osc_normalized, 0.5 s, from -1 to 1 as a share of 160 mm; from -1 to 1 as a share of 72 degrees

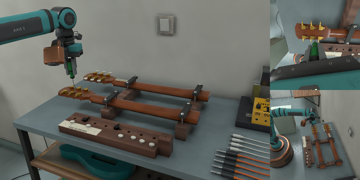R 725 -194 191, 0 0 -100, 23 -97 0, 20. Base. Camera -72 -845 555, 83 37 -42, 39 -92 -4

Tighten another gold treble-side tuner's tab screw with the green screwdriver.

[-0.003, -0.002, 0.038, 0.000, -0.001, 0.357, 0.99, 0.000, 0.000, 0.000]
